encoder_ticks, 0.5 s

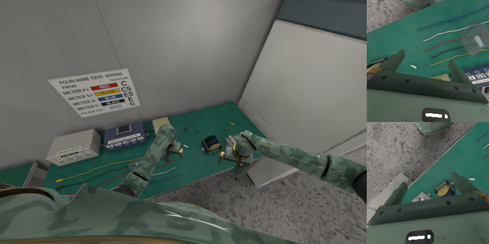R joints 57 36 -92 98 -146 87 -139, 377 -165 264, 0 0 -100, 0 100 0, 110. L joints 9 -2 -13 89 42 -121 55, 380 158 216, 0 0 -100, 0 100 0, 110. Torso joints 635. Base. Camera 88 17 870, 64 15 -76, 22 -97 0
2700,2463,1000,3164,391,3039,469,110,2153,2030,1895,3058,2527,670,2675,110,635,0,0,2048

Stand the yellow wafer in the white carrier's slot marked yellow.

2700,2461,1000,3163,390,3039,470,110,2153,2030,1896,3058,2528,670,2674,110,635,72,-60,2194
